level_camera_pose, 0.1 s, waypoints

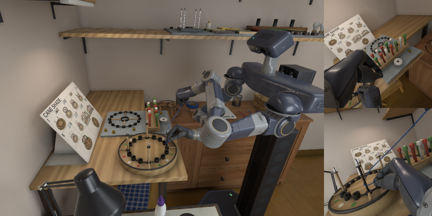R 51 577 810, -77 31 -56, -64 -47 61, 0, tips 11 42 125, 18 49 125, 6 45 64, -11 43 56, -22 41 51. L 121 441 950, -5 95 29, 97 12 -22, 0, tips 15 -41 126, 17 -51 125, 6 -45 63, -10 -43 56, -22 -42 50. Base. Camera 639, 1 44 90, 100 -3 0
R513644452423531444436453561000t500500500i500500500m500500500r500500500l500500500 L530610488495595529597512478000t500500500i500500500m500500500r500500500l500500500 B500500500

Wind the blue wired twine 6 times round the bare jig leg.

R513644453423531444436452561000t505515496i500491496m500499500r501500500l501499501 L547614479494595529597512478000t502479492i503519492
